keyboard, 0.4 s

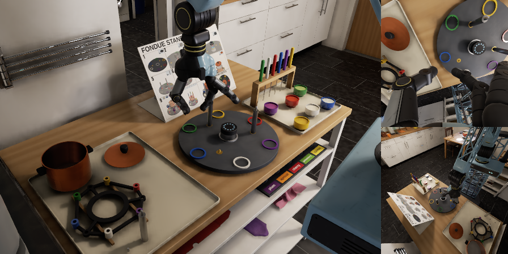R 16 528 871, 1 100 2, 94 -2 33, 32, tips 0 -29 176, 30 122 160, 0 27 178, -30 124 157. Camera 727, 0 57 82, 100 0 0

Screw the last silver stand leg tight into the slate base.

> a41 r5 s102 q36 x1
